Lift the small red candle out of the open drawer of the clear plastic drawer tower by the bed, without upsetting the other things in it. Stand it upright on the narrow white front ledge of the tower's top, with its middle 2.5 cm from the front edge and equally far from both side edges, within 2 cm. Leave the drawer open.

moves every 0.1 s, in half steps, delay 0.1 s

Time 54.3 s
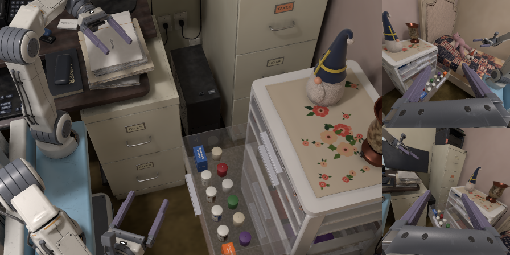C554 R464740371533507594594489467080e400698357 L436728489567529431436474427080e376697462

hold
L508510498502498501500
L521524495503498504500
L541548490507496508500
L561570487510494512500
L575592483513490514500
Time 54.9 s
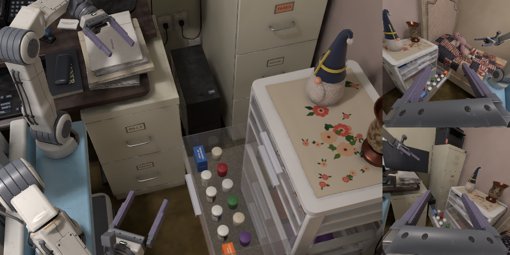C554 R464740371533507594594489467080e400698357 L440732488567532433438474426080e376697462

L583608481517488516500
L586618480517488516500
L587624481517486518500
L585628482517486518500
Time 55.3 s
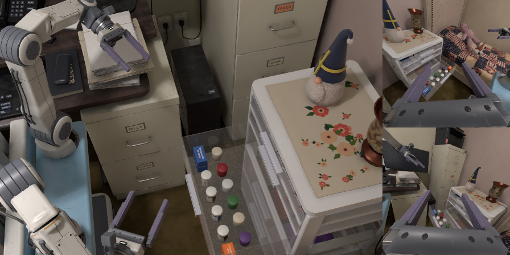C554 R464740371533507594594489467080e400698357 L452748485567542439444475421080e378698462

L582630482517486518496
L579632483517486518500
L576634484517488518495
L574636485517488518500
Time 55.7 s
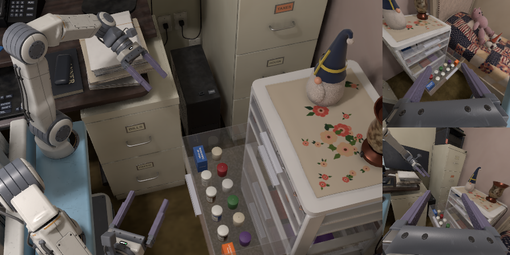C554 R464740371533507594594489467080e400698357 L465767482567553448452477415073e383698466

L571638486517488518500
L568638487517486518500
L566640487520486518495
L564640486520486518500
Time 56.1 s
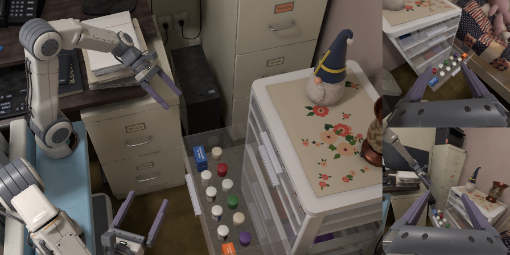C554 R464740371533507594594489467080e400698357 L476788480564564457459481411068e394701472

L563640488517486518500
L561640487517486518500
L560642489517488518495
L558642488517488518500
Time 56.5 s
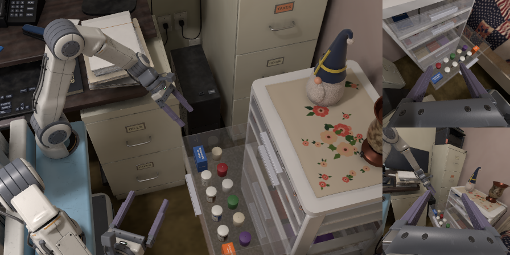C554 R464740371533507594594489467080e400698357 L486809478560573468467486407063e409708475

L558642490517488518500
L555642491517486518500
L555642491518486517500
L552642492518488517500
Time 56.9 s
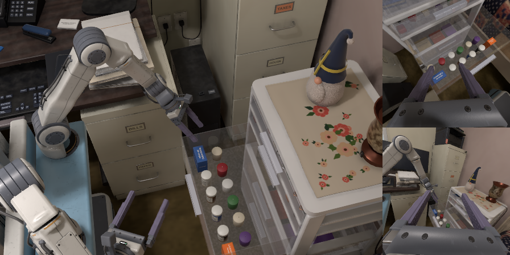C554 R464740371533507594594489467080e400698357 L495831476554581478474492404063e426719476

L552642492518488517500
L547632493515490515500
L542616493510492510500
L534592496506494506500
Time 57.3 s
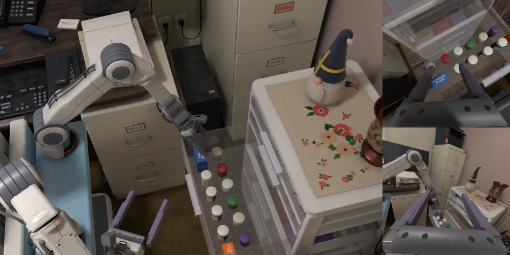C554 R464740371533507594594489467080e400698357 L503853475548587489480498402063e440734473

L527568496
L517544498502498501500
hold
hold
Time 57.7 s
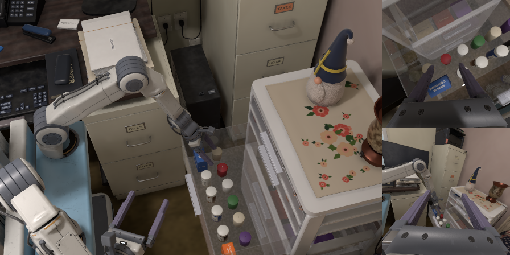C554 R464740371533507594594489467080e400698357 L506863475546588491482500402063e445742473

hold
hold
L509516500
L517534498
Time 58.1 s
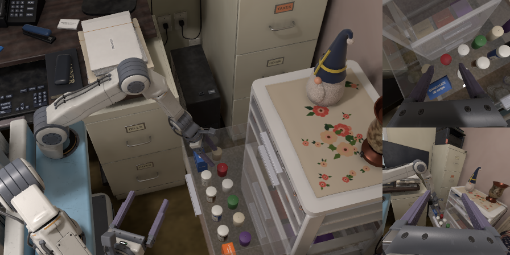C554 R464740371533507594594489467080e400698357 L507864475546588492482500402063e446742473

L527560496
L534576496
L537584495
L537584495
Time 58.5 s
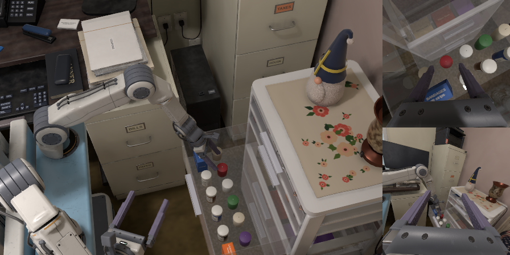C554 R464740371533507594594489467080e400698357 L511874474546588492482500402063e450752472

L530574495
L525560495500500500493
L517542498
L513528498
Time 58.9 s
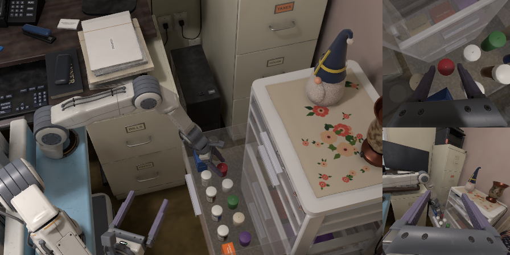C554 R464740371533507594594489467080e400698357 L516885473546588491482500402056e453763472

hold
hold
L502502501
L502500501500500500460
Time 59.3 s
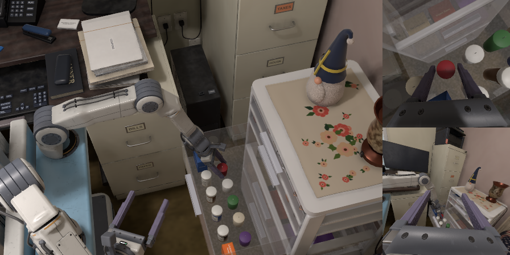C554 R464740371533507594594489467080e400698357 L516887473546588492482500402056e454765472

L502500501500500500460
L500500500500500500460
L500500500500500500490
L500500500500500500490
L500500500500500500490
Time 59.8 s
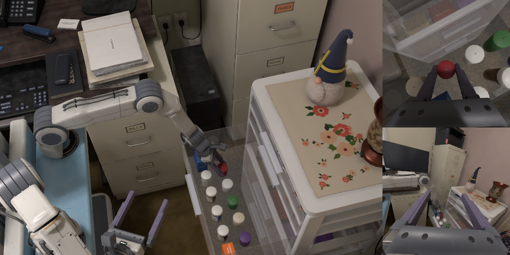C554 R464740371533507594594489467080e400698357 L517887473546588491482500402043e454765472

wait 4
R500496500 L500496500
R500488500e500488500 L500488500e500488500
R500472500e500474500 L500474500e500474500
R498456499e500456500 L500456500e500456500
R498440499e499446502 L500440500e500442500
R500430500e495440504 L500430500e498430499
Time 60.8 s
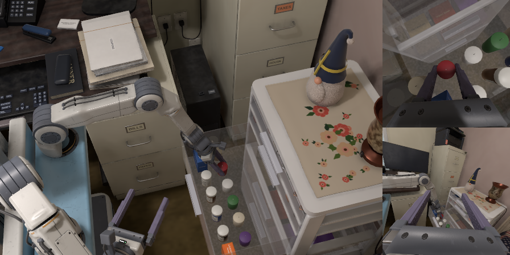C554 R464736371533507594594489467080e400693358 L516883473546588491482500402043e454760472

R500432500e496440503 L500430500e498432499
R500436500e499440502 L499436502e500436500
R500440500e500440500 L499440502e500440500
R500440500e500440500 L499440502e500440500
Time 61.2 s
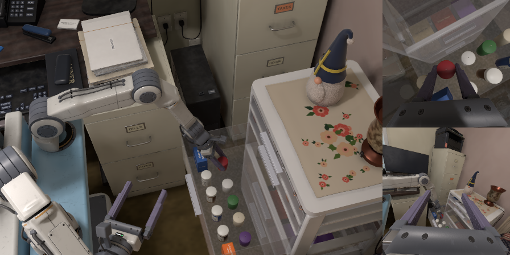C554 R464725371533507594594489467080e400684358 L517872473546588492482500402043e454750472

R500442500e500440500 L500440500e500440500
R500440500e500440500 L500438500e500438500
R500442500e500440500 L500440500e500440500
R500442500e500440500 L500440500e500442500
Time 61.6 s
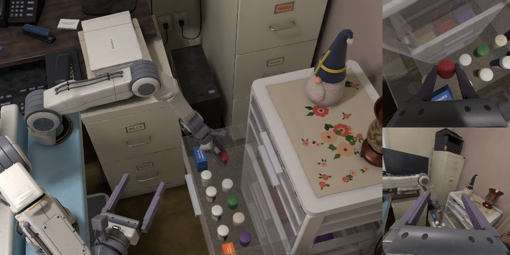C554 R464716371533507594594489467080e400675358 L516863473546588491482500402043e454740472

R500442500e500442500 L500442500e500442500
R500442500e500442500 L500442500e500442500
R500444500e501442498 L500446500e500446500
R500454500e505442496 L500454500e503454499
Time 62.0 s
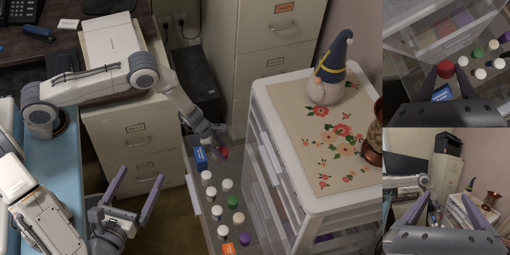C554 R464707371533507594594489467080e400666358 L516854473546588491482500402043e454732472

R500470500e505458496 L500470500
hold
hold
hold
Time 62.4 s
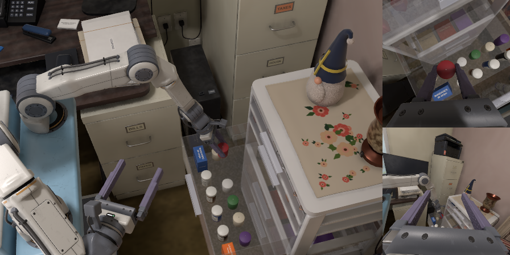C554 R464703371533507594594489467080e400661357 L516850473546588491482500402043e454728472

hold
L500484500
L500468500
L501442498
L502420496
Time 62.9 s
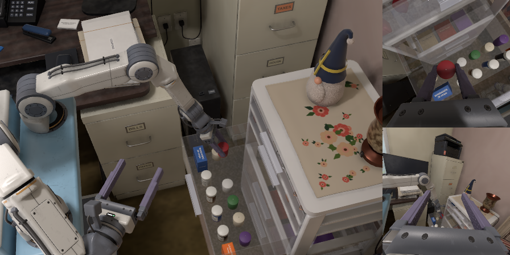C554 R464703371533507594594489467080e400661357 L517848473546588491482500402043e454727472

L507394495
L511374492
L519362490500502500500
L523356487499504497500
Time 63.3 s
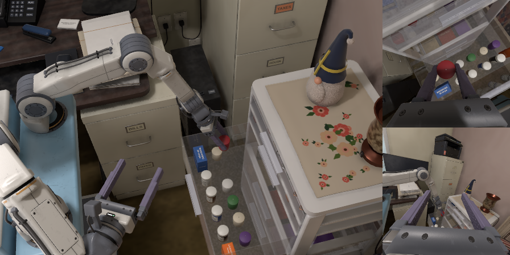C554 R464703371533507594594489467080e400661357 L518831472546588491482500402043e449711470

L532358483
L539360478500504496500
L552364471500504496500
L564370466500506496500
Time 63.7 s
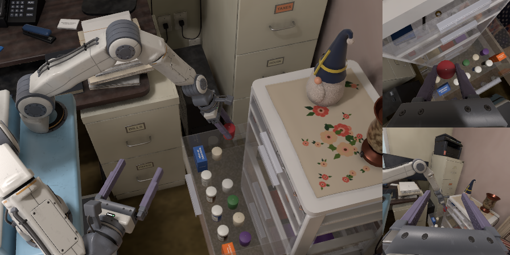C554 R464703371533507594594489467080e400661357 L523810470548587490480500402043e443699467

L578382460498506495500
L591394453
L603416446498504495500
L612436442498504495500
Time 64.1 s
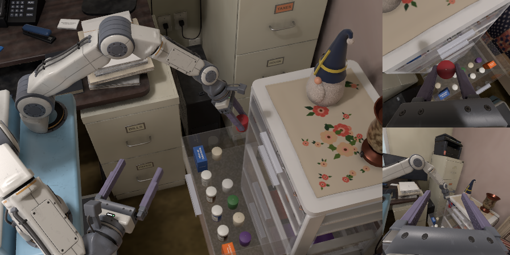C554 R464703371533507594594489467080e400661357 L535792463550586488477500403043e443697463

L615460441499504493500
L610478443498504495500
L595494449500504496500
L580502456
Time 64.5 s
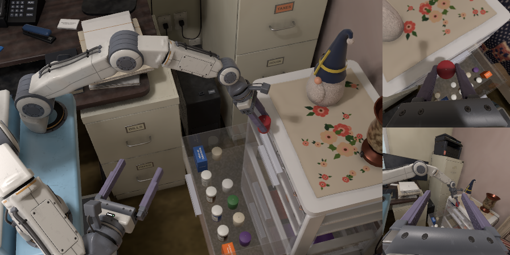C554 R464703371533507594594489467080e400661357 L552785454551585486475500403043e451711459

L560506468500502496500
L544506478
hold
L513502493
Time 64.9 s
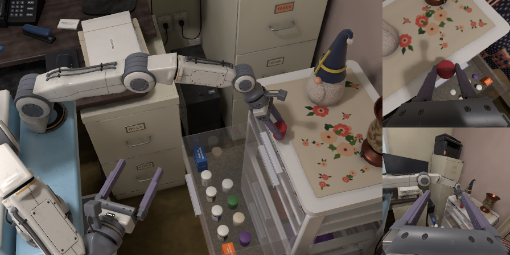C554 R464703371533507594594489467080e400661357 L561787449552584486473500404043e455726457

hold
hold
hold
hold
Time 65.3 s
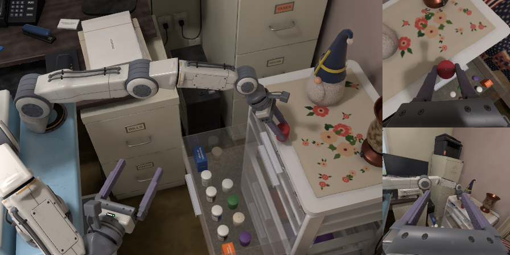C554 R464703371533507594594489467080e400661357 L562787449553584486473500404043e455728457

hold
L502502501
L502506501
L502510501
L502510501500498500500
L501512503
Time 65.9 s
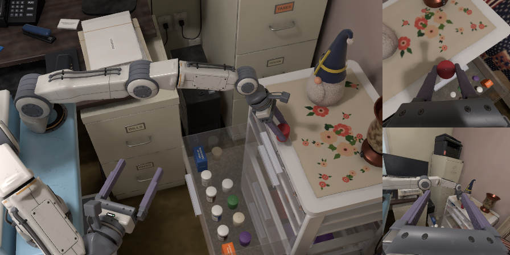C554 R464703371533507594594489467080e400661357 L562788449553584486473500404043e456729457

L501512503
L500512500
L500510500
L500510500
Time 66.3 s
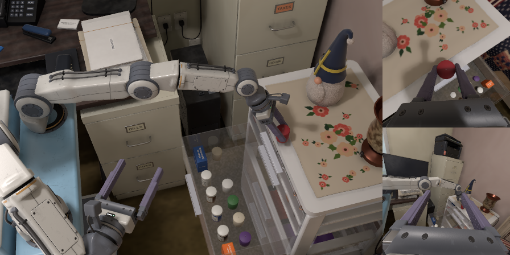C554 R464703371533507594594489467080e400661357 L563790449553584486474500403043e456730457

L500510500
L500510500
L500500500
hold
hold
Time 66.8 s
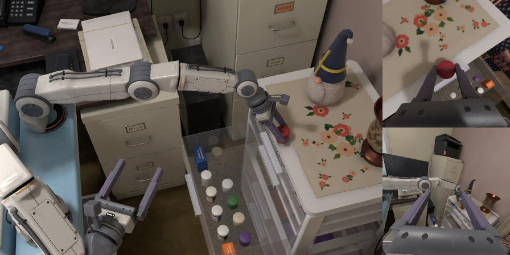C554 R464703371533507594594489467080e400661357 L563790449553584486474500403043e456731457

hold
hold
hold
L500500500500500500528
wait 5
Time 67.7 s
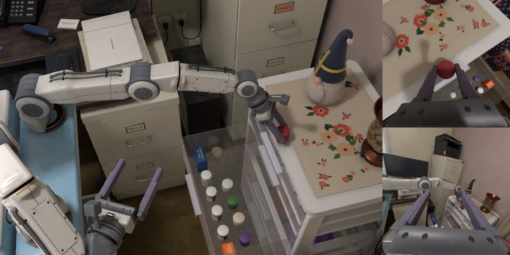C554 R464703371533507594594489467080e400661357 L563790449553584486474500403048e456731457

hold
hold
L497496501
L489486503
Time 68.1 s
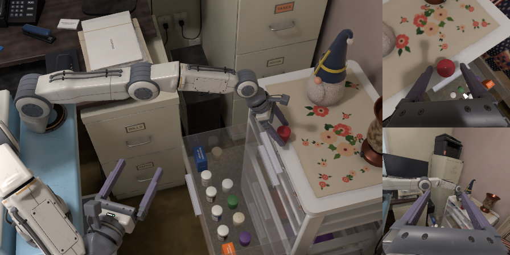C554 R464703371533507594594489467080e400661357 L563791449553584486474500403071e456731457

L477472506
L459454510
L438440510
L416428512
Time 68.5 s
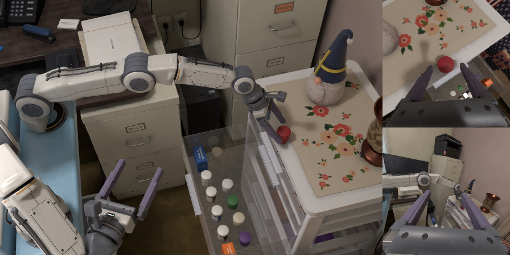C554 R464703371533507594594489467080e400661357 L558785450553584486474500403071e452716458

L403424512
L404432510
L414444508
L434460505
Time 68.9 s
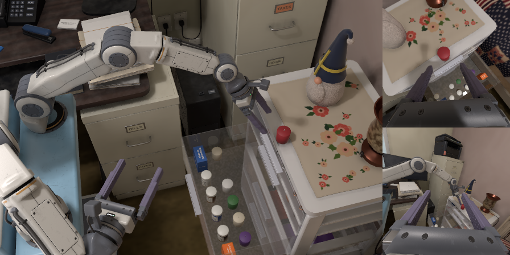C554 R464703371533507594594489467080e400661357 L544774452553583486474500403071e442695458

L452472504
L471484503
L486492501
hold
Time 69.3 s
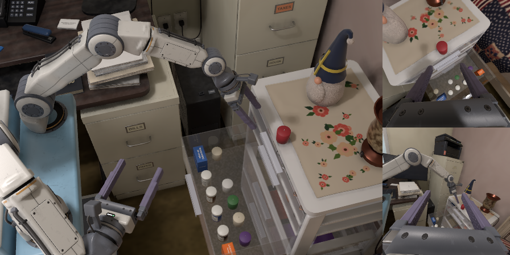C554 R464703371533507594594489467080e400661357 L538771452553584486474500403071e437689458

hold
hold
hold
hold
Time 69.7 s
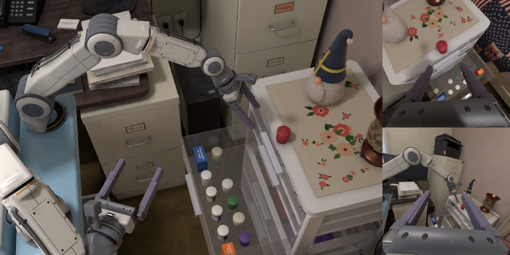C554 R464703371533507594594489467080e400661357 L538770452553584486474500403071e437689458

hold
hold
hold
hold
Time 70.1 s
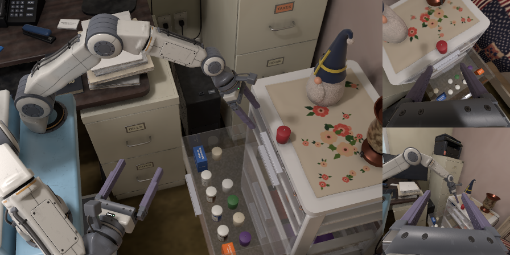C554 R464703371533507594594489467080e400661357 L538770452553584486474500403071e437689458

done
